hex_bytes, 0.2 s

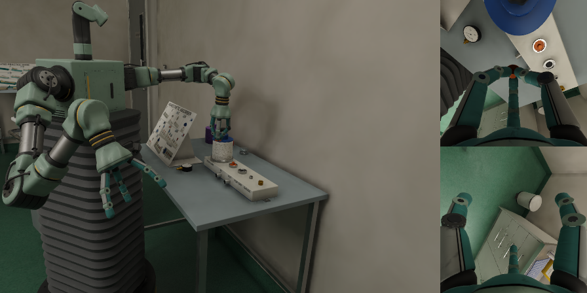R -206 358 694, 49 85 -19, 44 -44 -78, 142, tips 0 -82 147, 71 41 147, -71 41 147. L 9 350 1303, -5 100 3, 93 3 37, 7, tips 0 10 146, 10 -7 146, -11 -6 146. Base. Camera 547, 1 29 96, 100 -5 0

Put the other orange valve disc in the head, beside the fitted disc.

7FB8007FF8008008000008008008008008008008008008006A799090F7CA852BB2FFF800800800800800800800800800800800800
